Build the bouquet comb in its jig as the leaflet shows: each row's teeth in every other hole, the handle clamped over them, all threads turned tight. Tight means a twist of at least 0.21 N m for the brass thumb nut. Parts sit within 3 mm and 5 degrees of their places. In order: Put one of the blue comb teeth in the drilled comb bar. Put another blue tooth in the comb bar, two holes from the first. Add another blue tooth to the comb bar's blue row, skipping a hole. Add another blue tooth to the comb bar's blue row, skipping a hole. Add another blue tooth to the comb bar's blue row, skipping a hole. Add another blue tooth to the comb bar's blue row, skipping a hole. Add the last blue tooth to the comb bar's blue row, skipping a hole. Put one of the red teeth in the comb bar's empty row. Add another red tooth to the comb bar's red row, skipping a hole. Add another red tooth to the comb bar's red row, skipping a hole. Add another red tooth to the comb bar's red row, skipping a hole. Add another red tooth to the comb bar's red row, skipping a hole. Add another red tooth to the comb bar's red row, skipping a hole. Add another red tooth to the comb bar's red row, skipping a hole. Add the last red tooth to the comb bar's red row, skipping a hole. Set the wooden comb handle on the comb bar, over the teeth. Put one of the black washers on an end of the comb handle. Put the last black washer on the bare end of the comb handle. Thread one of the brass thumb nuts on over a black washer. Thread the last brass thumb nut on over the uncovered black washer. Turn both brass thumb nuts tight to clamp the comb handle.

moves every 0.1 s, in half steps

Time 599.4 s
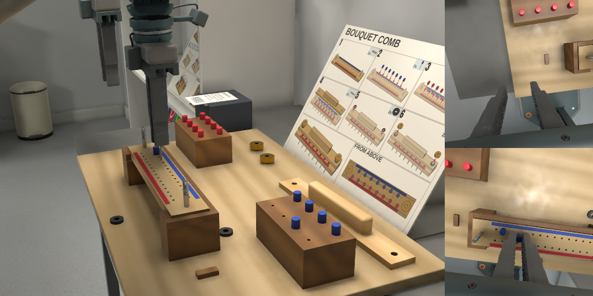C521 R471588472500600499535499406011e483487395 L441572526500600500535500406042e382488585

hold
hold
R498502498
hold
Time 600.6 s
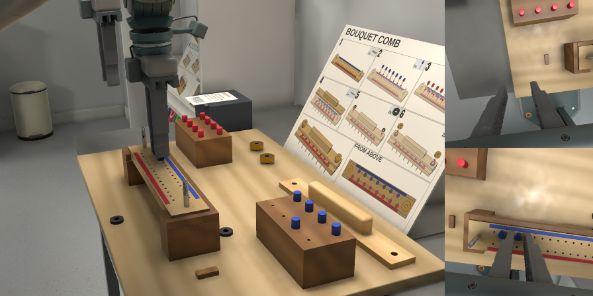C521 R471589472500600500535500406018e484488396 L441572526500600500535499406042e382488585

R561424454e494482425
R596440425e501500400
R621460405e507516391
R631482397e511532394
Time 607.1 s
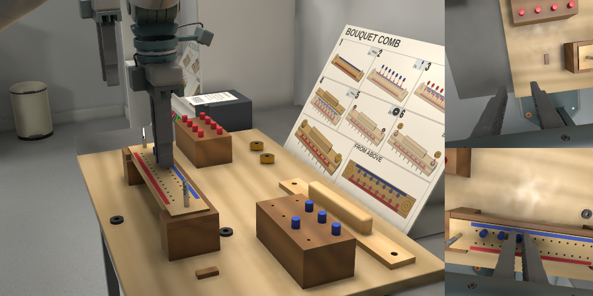C521 R473593465500600500535500406011e484488389 L441572526500600500535500406042e382488585

R498498498500500500507
hold
hold
R500484498
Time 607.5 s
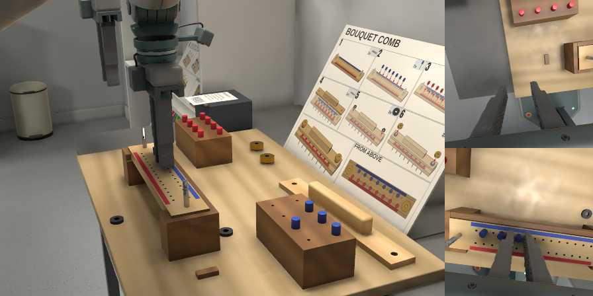C521 R473593465500600500535500406018e484488389 L441572526500600500535500406042e382488585

R500460498
R514438481
R541430452e489482430
R568440421e491496400
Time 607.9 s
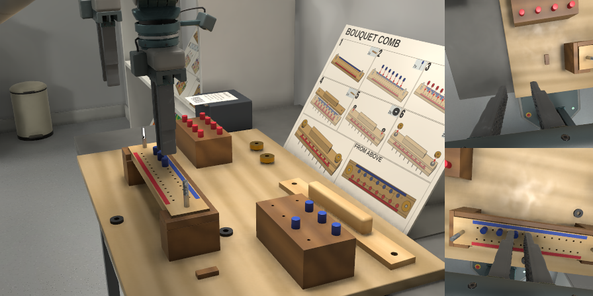C521 R475585463500600500535500406018e483486384 L441572526500600500535499406042e382488585

R589460399e494512384
R598480388e497526383
R601492385e498534387
R601500385e496540395
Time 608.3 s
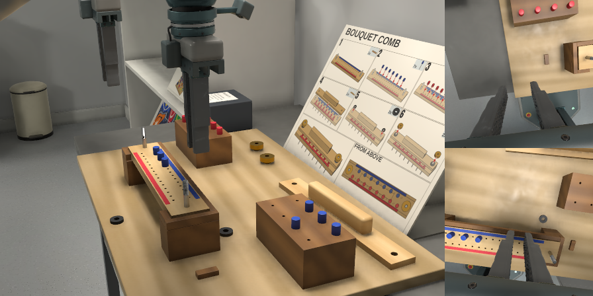C521 R491580446500600500535500406018e482488365 L441572526500600500535500406042e382488585

R601508385e494544403
R601514385e492546412
R601520385e493546421
R598530388
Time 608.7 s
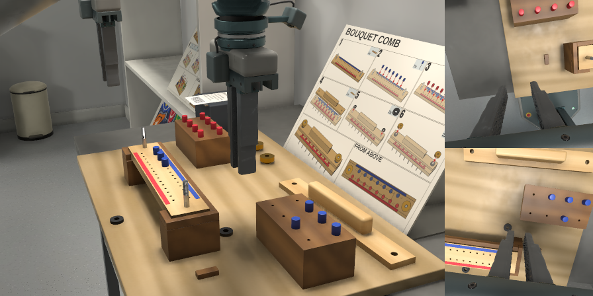C521 R507582428499600500535500406018e480496349 L441572526500600500535500406042e382488585

R595540392e500570433
R579552411e505570450
R550562441
R522556472
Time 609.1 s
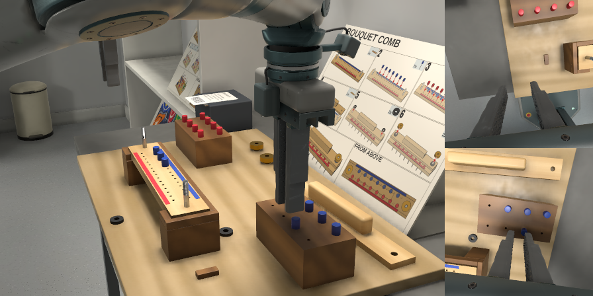C521 R521590413499600500535500406018e480506339 L441572526500600500535500406042e382488585

R506536491
hold
hold
hold
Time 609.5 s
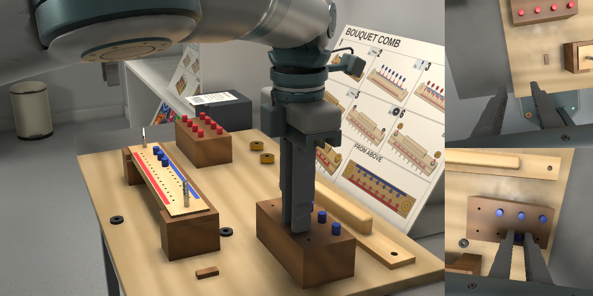C521 R522595412500600500535500406018e481509339 L441572526500600500535500406042e382488585

hold
hold
R498498502
R497498503
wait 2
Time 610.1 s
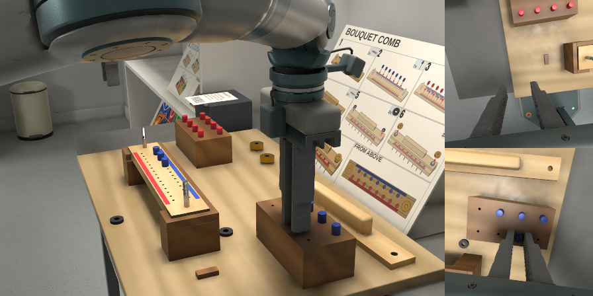C521 R522595412500600500535500406018e481509339 L441572526500600500535500406042e382488585

hold
hold
R498496500500500500482
hold
hold
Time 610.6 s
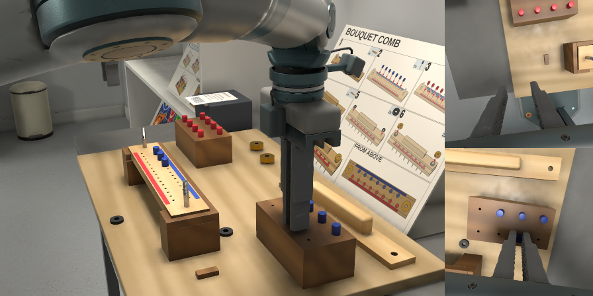C521 R522595412500600500535500406011e481509339 L441572526500600500535500406042e382488585

hold
R498484500
R498458500
R498420502
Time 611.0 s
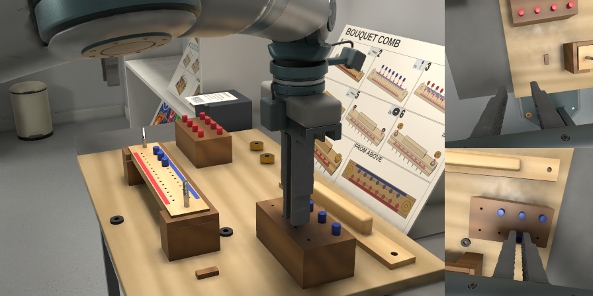C521 R522591412500600500535500406011e481508339 L441572526500600500535500406042e382488585

R496386501e483454502
R483372515e483442513
R456380542e486438526
R428408570e493442541
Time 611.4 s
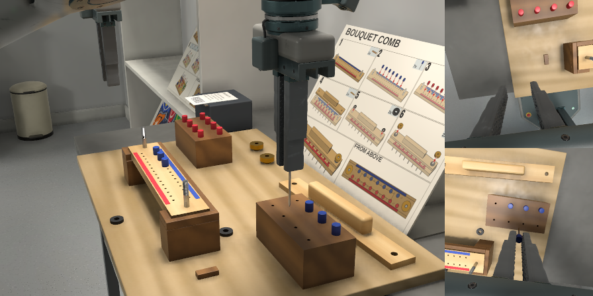C521 R518572415500600500535500406011e478500340 L441572526500600500535500406042e382487585

R406442592e500448555
R396468604e506452567
R388488609e511458574
R386500610e513464583
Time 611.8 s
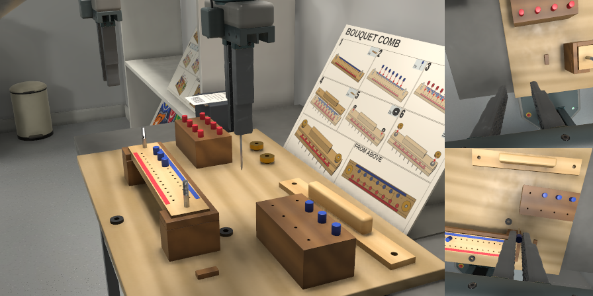C521 R502567432501600499535499406011e478491349 L441572526500600500535500406042e382488585

R386508608e514466589
R388516609e514470597
R389522607e512472605
R399526597e509478600
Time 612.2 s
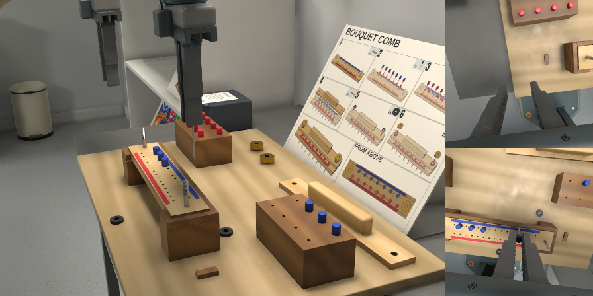C521 R485570450501600499535499406011e480485365 L441572526500600500535500406042e382487585

R418528578
R443522555
R467514530
hold
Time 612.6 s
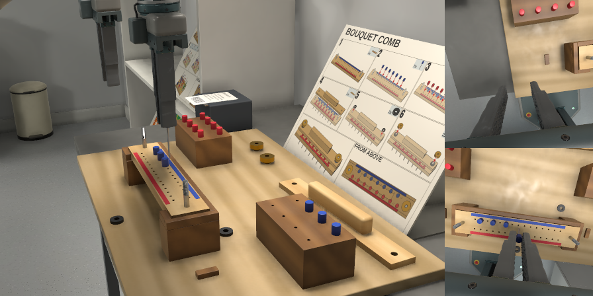C521 R476573459500600499535499406011e481483377 L441572526500600500535500406042e382487585

hold
hold
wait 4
R499498496
hold
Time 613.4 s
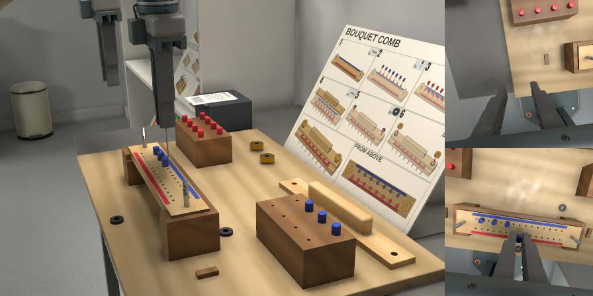C521 R475573459500600500535500406011e481483377 L441572526500600500535500406042e382488585

hold
hold
hold
R500518498
R502536498
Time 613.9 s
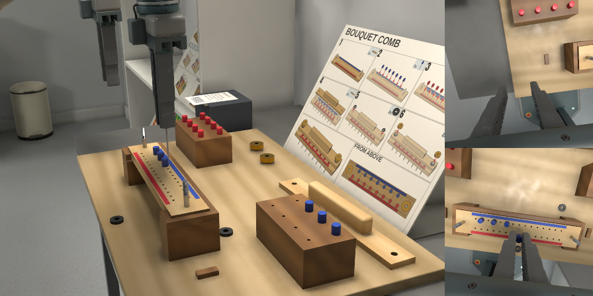C521 R475574459500600500535500406011e481483377 L441572526500600500535500406042e382488585

R501554496
R500564498e518528512
R498580498e521534517
R498588498
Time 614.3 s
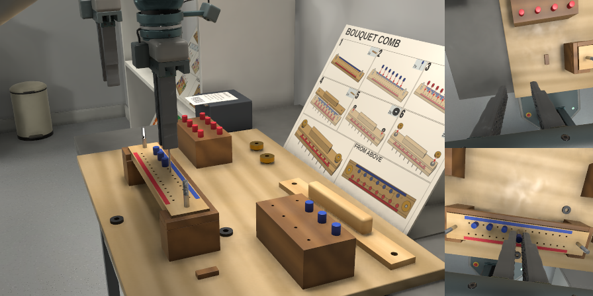C521 R476584458500600499535499406011e484488379 L441572526500600500535500406042e382488585

R497570497
hold
hold
hold
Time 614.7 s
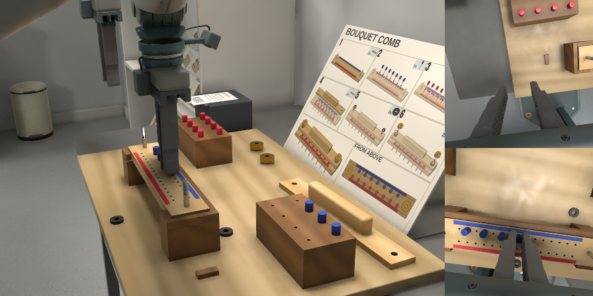C521 R476593458500600499535500406011e486492381 L441572526500600500535500406042e382488585

hold
hold
R498500500500500500510
R498500500500500500507
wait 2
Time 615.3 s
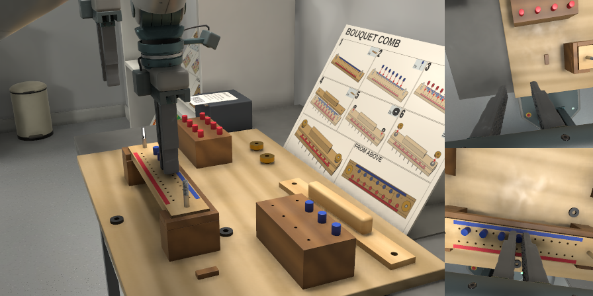C521 R476593458500600500535499406011e486492381 L441572526500600500535500406042e382488585

hold
hold
R500482498
R501456496
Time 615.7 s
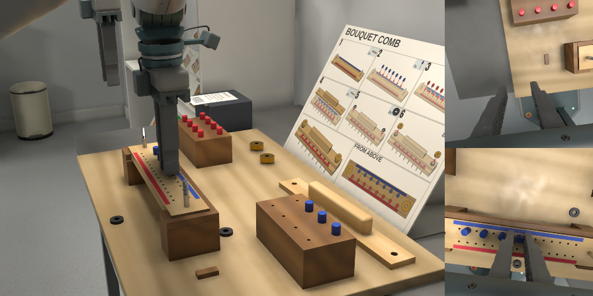C521 R476593458500600499535499406018e486492381 L441572526500600500535500406042e382488585

R522438482
R558438459e488490440
R594454436e493506419
R618472419e497522411
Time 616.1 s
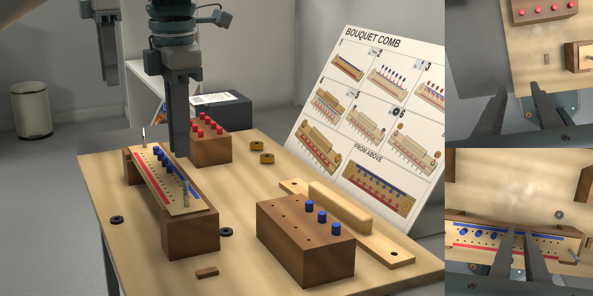C521 R483584454500600500535500406018e484490373 L441572526501600500535499406042e382488585

R625488413e501534418
R628500411e502540425
R628506411e504542435
R630512411e504542446
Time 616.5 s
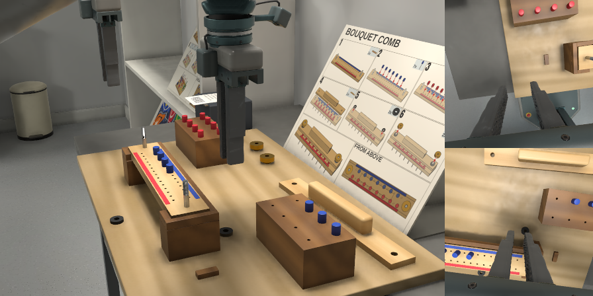C521 R504583440499600500535500406018e484496359 L441572526500600500535500406042e382488585

R627520413e505544456
R625532414e509548467
R601546430e512546480
R563560454e514542493
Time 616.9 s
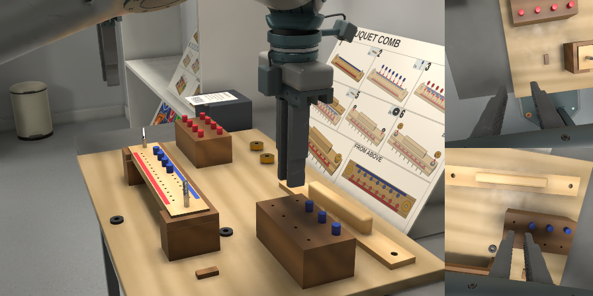C521 R524587427499600500535500406018e485503352 L441572526500600500535500406042e382487585

R529556480
R508538493
hold
hold
